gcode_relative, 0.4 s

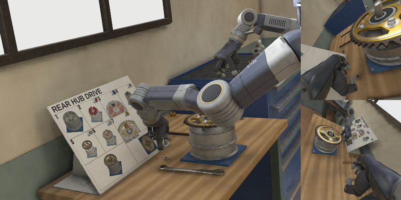R 392 -321 205, 0 1 -100, 77 64 1, 17, tips 17 25 107, 17 70 108, 6 43 74, -10 40 66, -22 39 60. L 581 -6 43, 0 0 -100, -5 100 0, 13, tips 17 -27 106, 18 -66 107, 6 -43 73, -10 -40 65, -21 -39 59. Base. Camera 170 1263 544, 32 -92 -24, -95 -29 -12

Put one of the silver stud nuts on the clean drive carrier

T1 G91 G1 X0.0 Y0.0 Z0.0 A0.0 B0.0 C0.0 S17.0
T2 G91 G1 X-0.1 Y0.7 Z-35.7 A0.1 B0.1 C1.2 S13.5
T2 M100 (thumb) 0.0 1.2 1.1
T2 M100 (index) 0.0 -1.1 1.0
T2 M100 (middle) 0.0 -0.2 0.4
T2 M100 (ring) 0.1 -0.1 1.1
